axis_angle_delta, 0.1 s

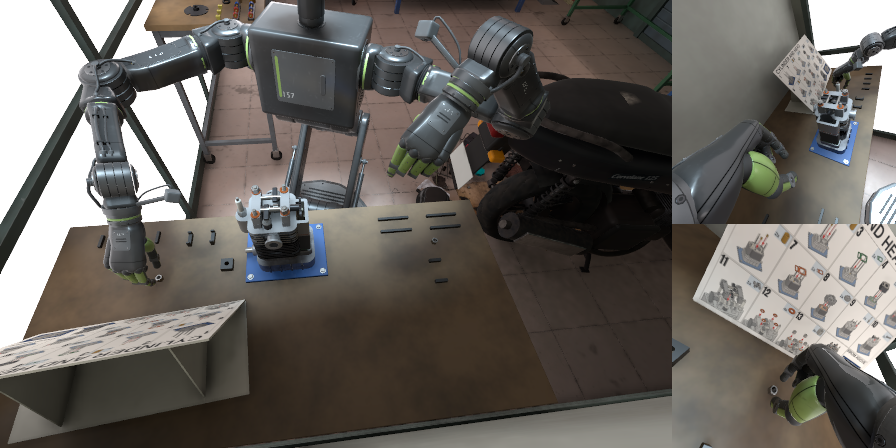R 625 -204 835, 1 -1 -100, 96 28 0, 14, tips 15 27 124, 15 67 125, 6 43 75, -10 40 66, -21 39 60. L 404 272 1092, -8 -25 -97, -94 35 -1, 11, tips 15 -28 125, 15 -65 126, 7 -43 74, -10 -40 66, -22 -39 59. Base. Camera 822 246 1498, -54 -10 -83, -24 97 3

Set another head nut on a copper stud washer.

right position: 0.2 0.0 -0.5; rotation: 0.03 0.28 -0.96 0.4; gripper: 1.4; thumb: 0.0 0.0 0.0; index: 0.0 0.0 0.0; middle: 0.0 0.0 0.0; ring: 0.0 0.0 0.0; little: 0.0 0.0 0.0
left gripper: 1.1; thumb: 0.0 0.0 0.0; index: 0.0 0.0 0.0; middle: 0.0 0.0 -0.1; ring: 0.0 0.0 0.0; little: 0.0 0.0 0.0
base: 0.0 0.0 0.0
